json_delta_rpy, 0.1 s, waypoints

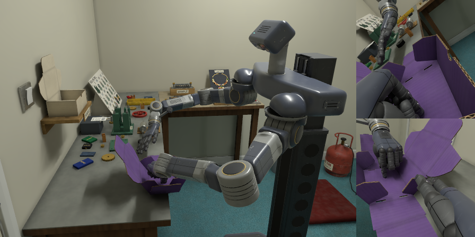R 481 -200 841, -30 42 -85, 62 77 16, 29, tips 55 104 74, 27 143 96, 5 154 102, -18 146 97, -39 123 85. L 474 27 814, 4 -25 -97, -16 95 -25, 0, tips 21 -44 80, 17 -48 125, 6 -43 75, -10 -41 66, -22 -39 60. Base. Camera 492 1001 1466, -8 -93 -36, -100 9 0

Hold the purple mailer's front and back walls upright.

{"right": {"position": {"x": 5.6, "y": 11.1, "z": 3.6}, "rotation": {"roll": 4.4, "pitch": 9.0, "yaw": -8.0}, "grip": 0.31, "thumb": {"thumb_x": -0.5, "thumb_y": 0.0, "thumb_z": -0.5}, "index": {"index_x": 0.0, "index_y": -0.1, "index_z": 1.0}, "middle": {"middle_x": 0.0, "middle_y": 0.3, "middle_z": -0.7}, "ring": {"ring_x": -0.1, "ring_y": 1.3, "ring_z": -1.2}, "little": {"little_x": -0.2, "little_y": 0.2, "little_z": 0.4}}, "left": {"position": {"x": 0.3, "y": -1.4, "z": -11.9}, "rotation": {"roll": 1.2, "pitch": 0.1, "yaw": -0.8}, "thumb": {"thumb_x": 0.0, "thumb_y": -0.2, "thumb_z": -0.1}, "index": {"index_x": -3.0, "index_y": -14.7, "index_z": 2.9}, "middle": {"middle_x": -0.1, "middle_y": 0.0, "middle_z": 0.8}, "ring": {"ring_x": -0.1, "ring_y": 0.5, "ring_z": 0.8}, "little": {"little_x": -0.2, "little_y": 0.4, "little_z": 0.2}}, "base": {"forward": -0.2, "left": -0.2, "turn_left": 0.0}}
